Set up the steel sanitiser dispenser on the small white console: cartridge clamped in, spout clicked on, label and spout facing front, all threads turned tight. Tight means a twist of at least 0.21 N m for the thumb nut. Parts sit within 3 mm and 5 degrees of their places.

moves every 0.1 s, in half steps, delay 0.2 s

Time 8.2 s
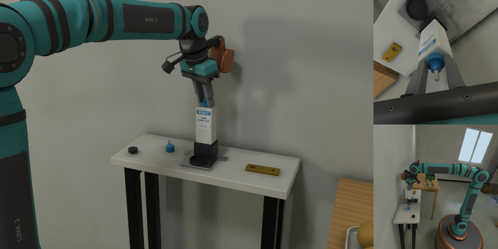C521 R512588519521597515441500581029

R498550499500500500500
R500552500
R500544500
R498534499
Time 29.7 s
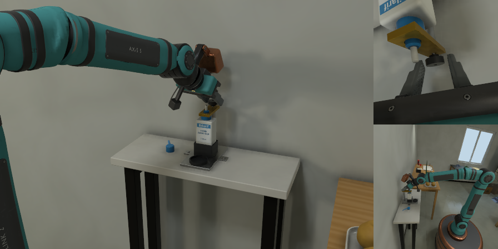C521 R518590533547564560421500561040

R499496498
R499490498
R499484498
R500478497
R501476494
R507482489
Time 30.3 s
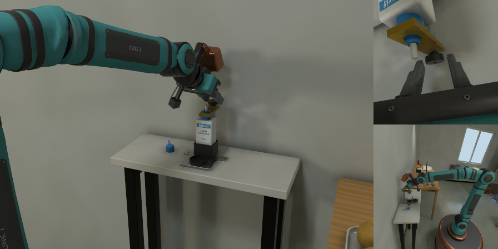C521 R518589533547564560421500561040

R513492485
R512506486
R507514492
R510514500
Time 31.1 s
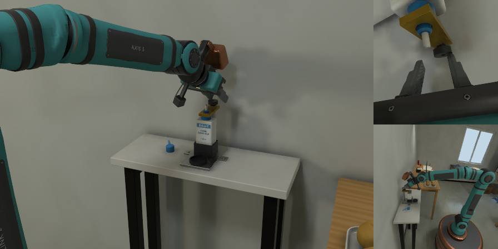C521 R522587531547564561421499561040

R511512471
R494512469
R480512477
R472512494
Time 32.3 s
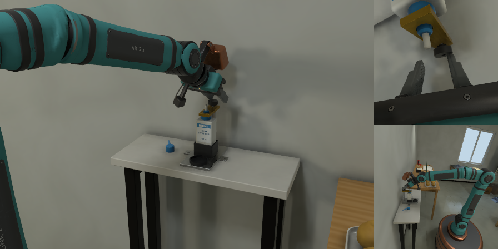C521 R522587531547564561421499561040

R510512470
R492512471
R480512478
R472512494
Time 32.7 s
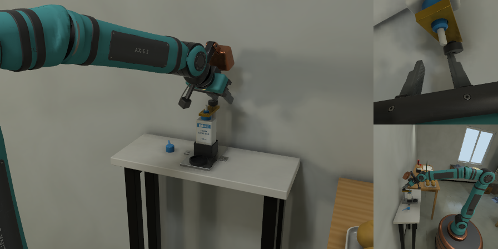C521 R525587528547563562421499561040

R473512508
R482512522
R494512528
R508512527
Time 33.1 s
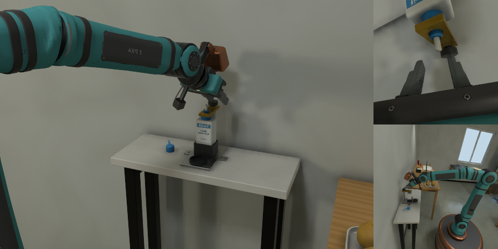C521 R521587527547563561421499562039

R520512520
R528512506
R529512492
R521512478
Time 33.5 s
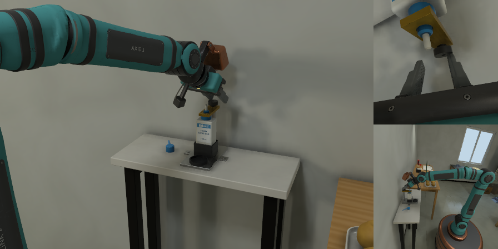C521 R522587531547564561421499561040

R510512470
R492512470
R480512478
R472512494
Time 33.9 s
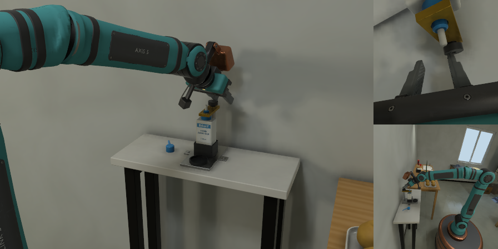C521 R525587528547563562421499561040

R472512506
R482512522
R494512528
R508512527
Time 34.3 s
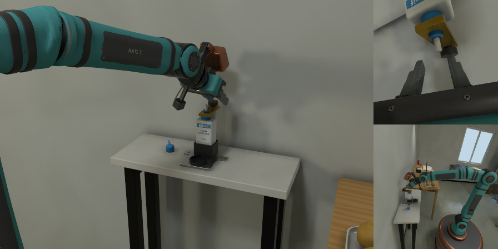C521 R521587527547563561421499562039

R520512520
R528512506
R529512492
R521512478
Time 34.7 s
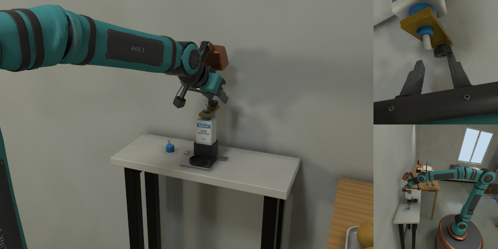C521 R522588531547564561421499561040

R510512470
R492512470
R480512478
R472512494
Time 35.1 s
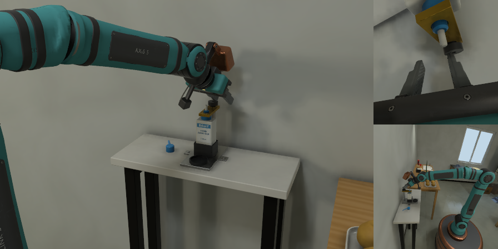C521 R525588529547563562421499561040

R473512508496500501500
R482512522
R494512528
R508512527
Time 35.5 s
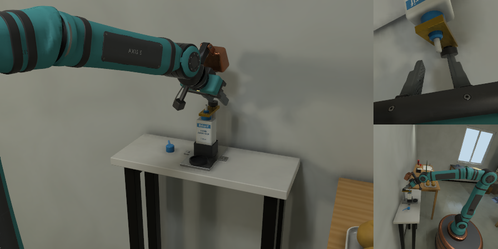C521 R521588527547563561421499562039

R520512520
R528512506
R529512492
R521512478
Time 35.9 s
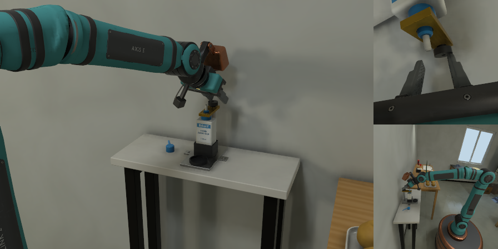C521 R522588531547564561421499561040

R510512470
R492512471
R480512478
R472510494
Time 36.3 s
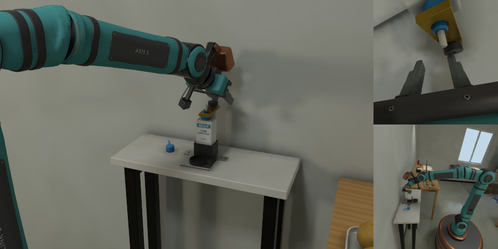C521 R525588529547563562421498561040

R472512507
R480512510
hold
hold
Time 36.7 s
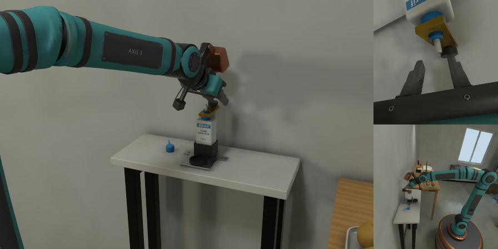C521 R521588527547563561421499562039

hold
hold
hold
R500512513
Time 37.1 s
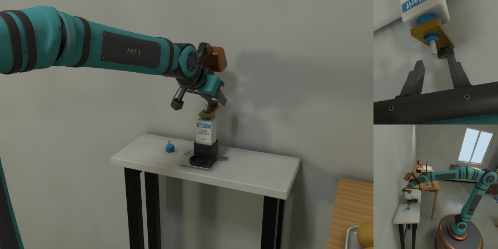C521 R520588528547564561421499562039

R503512523
R512512526
R523512520
R529512505
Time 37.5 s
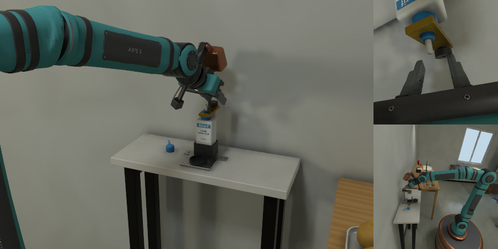C521 R520588529547564561421499562039

R529512492
R520512477
R510512470
R493512468
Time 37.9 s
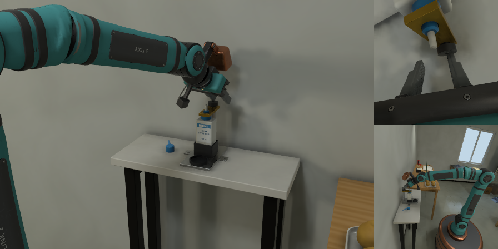C521 R524588531546564562421498561040

R480512478
R471512495
R472512509
R483512524
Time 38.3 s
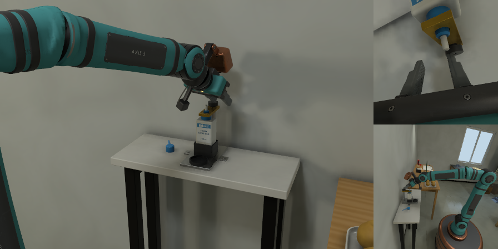C521 R523588526547563562421499562040

R494510528
R500502523
R500492513497496500500
R499490506497484500500
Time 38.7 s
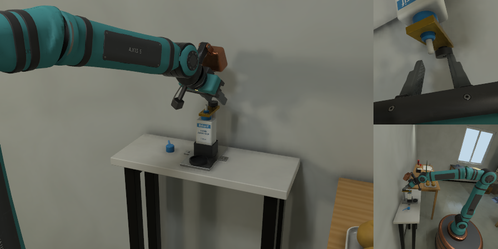C521 R520588530547564561421499562039

R495490504497470500500
R492492503500460500500
R492496505500454500500
R491496505500448500500
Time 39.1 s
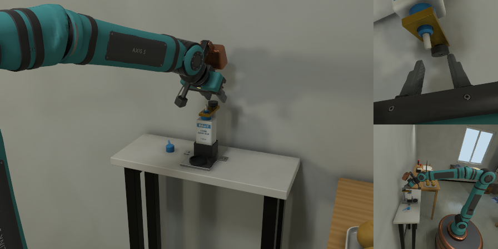C521 R520587531540565565415500552040

R492496506500444500500
R490496506502436499500
R487496506502426499500
R487500505502426500500
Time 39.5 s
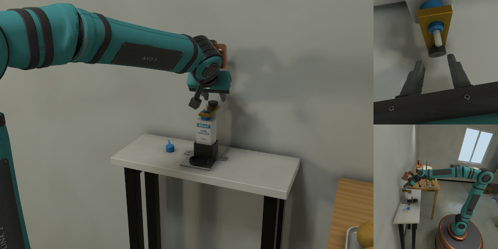C521 R519587533518565574403500523040

R488508503502434502500
R490516500502456502500
R494522499
R495518497500492500500
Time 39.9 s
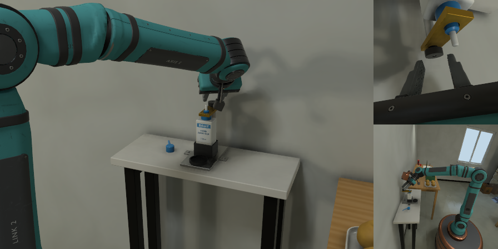C521 R517588534486564575402500482040

R497512497498498500479
hold
hold
hold
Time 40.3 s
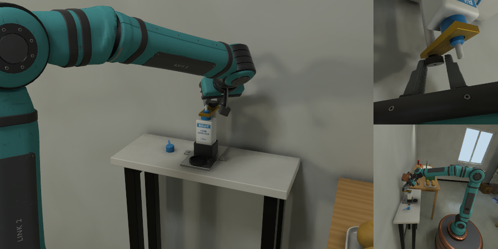C521 R517591533481564574403500476031

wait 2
R498498500500508500500
R498498500500520500500
R500498500500536500500
R500498498500550500500
R500498498498558500500
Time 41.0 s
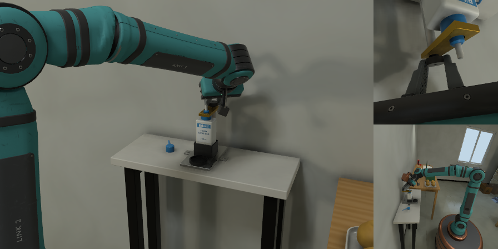C521 R517591534485564575402500480027

R500500496498562500500
R502500496498560500500
R502500496500560502500
R501500496500554502500
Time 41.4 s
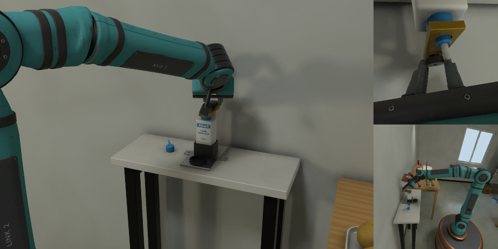C521 R517591534509565576401500512027

R499498496501550502500
R499498496501544502500
R498498496502540499500
R500498496502532499500
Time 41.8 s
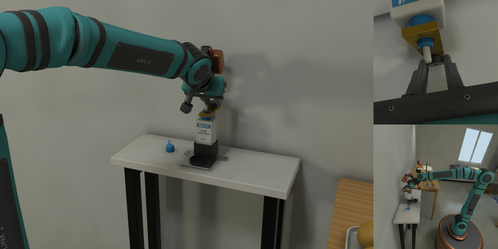C521 R518591533533565569410500543027

R499498498503522501500
hold
R499498498501508502500
hold
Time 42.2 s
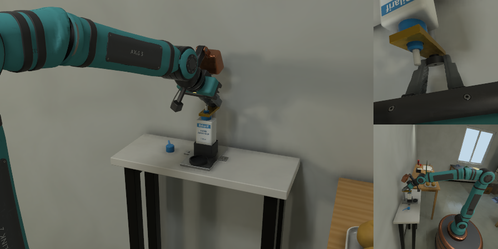C521 R518591533545564562419501559027

hold
R499498498501506502513
hold
hold
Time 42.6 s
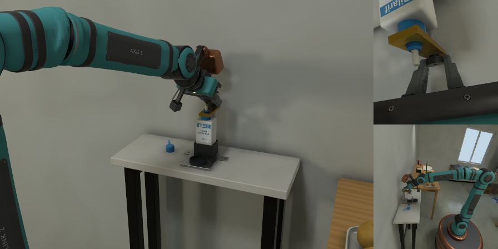C521 R518591533546564561420500560027

hold
R498494497
R498484497
R495472497498500501500
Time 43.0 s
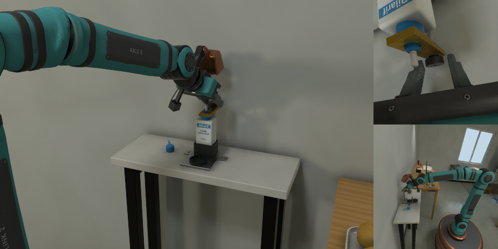C521 R518591533547565560421500561040

R469472493487502510500
R437482488475504520500
R408510483464506528500
R394540480458506534500
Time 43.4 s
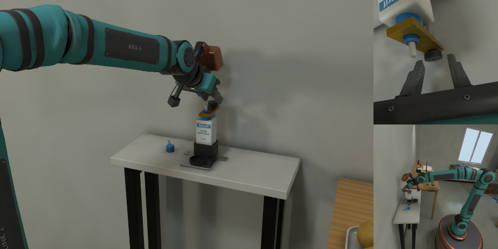C521 R517588533546567559421500562040

R392566482455506537500
R397580482457506539500
R408590484460506537500
R419598486464506534500
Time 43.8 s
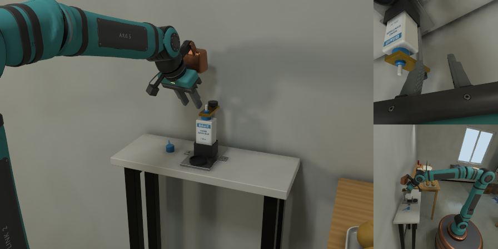C521 R500593530534586539424500565040

R441594491470506527500
R461584495479504519500
R480560496488502511500
R492538497
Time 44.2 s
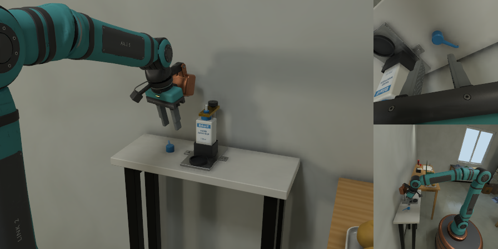C521 R486610528516597518426500568040

hold
R499504499
hold
hold
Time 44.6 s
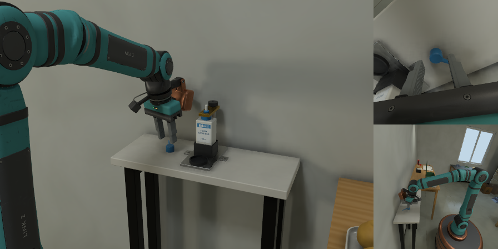C521 R483618528512599512427500568040

R501506501
R503514503
R503528503
R503534503
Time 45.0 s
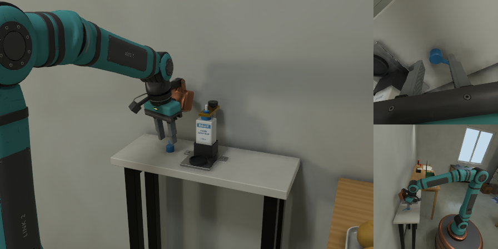C521 R483619528512599512427500568040

R503534500
R501526499
R499514499
R499506499
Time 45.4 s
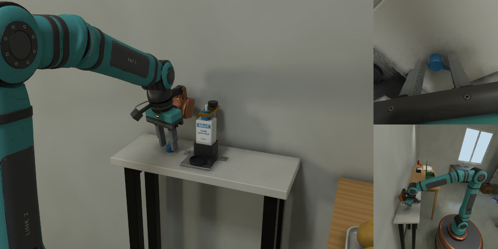C521 R484625528512599512427500568040

hold
hold
R499498499500498500474
hold
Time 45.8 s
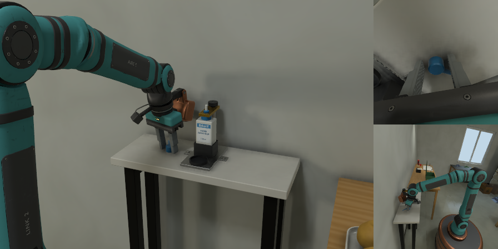C521 R484627529512599512427500568040

hold
hold
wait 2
R500488497
R501474499500492500500
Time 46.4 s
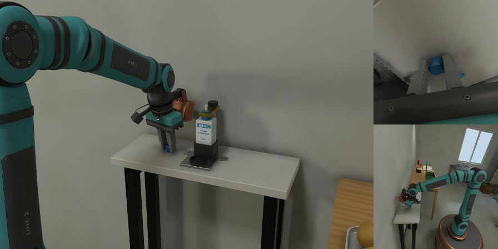C521 R484627529512599512426500568025

R507454496500466500500
R514440495500438500500
R523434494503416500500
R526434493501408502500
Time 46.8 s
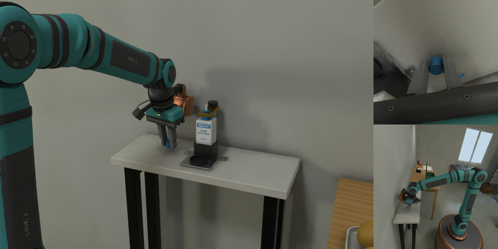C521 R485622528510599514419500559025

R529438491500404500500
R528440490500404500500
R531444490500404500500
R530444488500404500500
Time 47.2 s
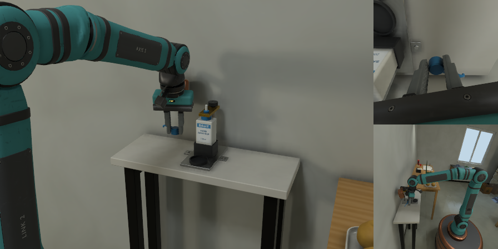C521 R490611527501599517400500507025

R530448489500404500500
R531448487500404500500
R531448486500404500500
R535448485500404500500
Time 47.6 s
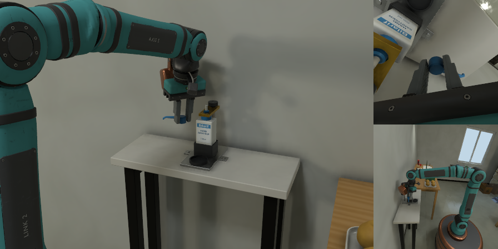C521 R495601525491598515414500450025

R536448485500404500500
R538448483500404500500
R541448483500404500500
R543452483499406498500
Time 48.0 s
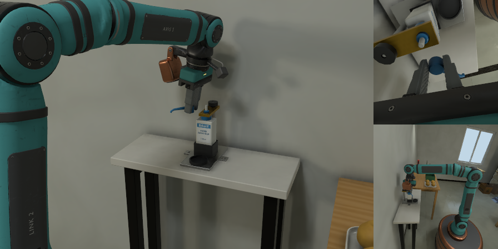C521 R502593523484598508456500410025

R545462483500412498500
R543476482500422498500
R529492488500448500500
R513502494
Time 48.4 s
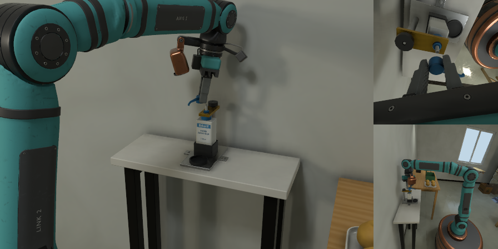C521 R509585520483599500505501400025

hold
hold
hold
hold
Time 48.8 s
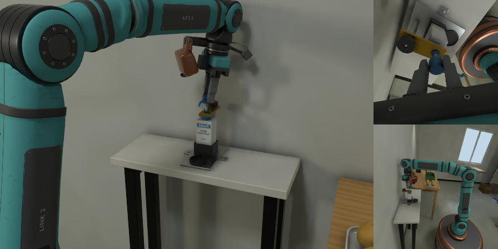C521 R513585519483598496528501404025

R496502499499500498500
R498504499499498496500
R498508499
R498508499
R496510499
R496508499
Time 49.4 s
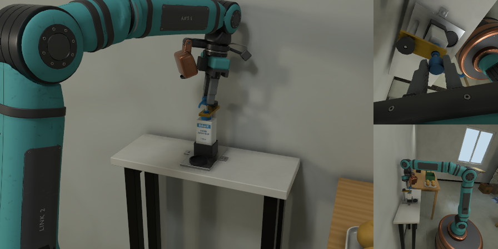C521 R513586519485599495529500404025

R499506498
hold
hold
hold
